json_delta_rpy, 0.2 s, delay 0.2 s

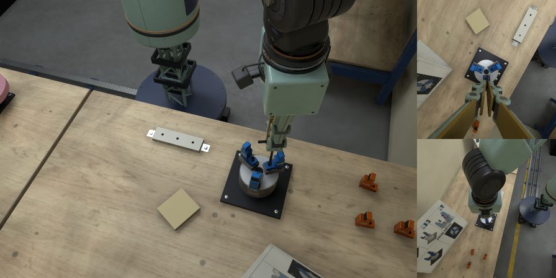R 564 -627 201, 0 0 -100, -32 95 0, 4. Camera 582 -992 778, -22 48 -85, 95 32 -6

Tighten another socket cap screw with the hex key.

{"arm": {"rotation": {"roll": 0.0, "pitch": 0.0, "yaw": 17.5}, "grip": 0.00}}
